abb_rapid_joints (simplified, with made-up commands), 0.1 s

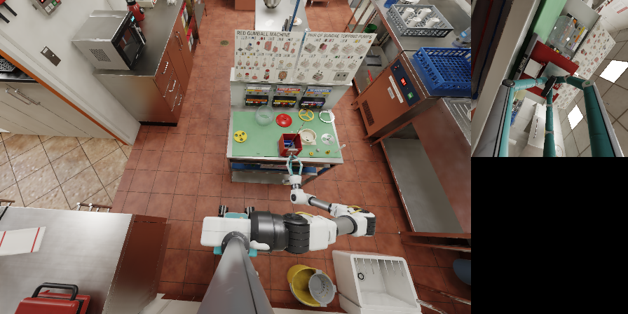R joints 21 71 -86 92 -85 -65 158, 511 -385 976, 100 5 0, 0 0 100, 13, tips 0 -11 199, 10 6 199, -13 7 199. Torso joints 523. Base. Camera 32 -9 2025, 40 3 -92, 6 -100 -1
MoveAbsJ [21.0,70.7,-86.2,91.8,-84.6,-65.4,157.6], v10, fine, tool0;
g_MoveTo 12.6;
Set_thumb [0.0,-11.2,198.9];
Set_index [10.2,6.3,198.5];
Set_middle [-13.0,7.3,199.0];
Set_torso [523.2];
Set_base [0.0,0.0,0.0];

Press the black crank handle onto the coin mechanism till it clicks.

MoveAbsJ [21.1,70.4,-85.8,92.5,-82.9,-65.0,157.1], v30, fine, tool0;
g_MoveTo 0.0;
Set_thumb [0.0,1.2,194.8];
Set_index [-3.2,-1.2,193.6];
Set_middle [2.6,-3.1,192.3];
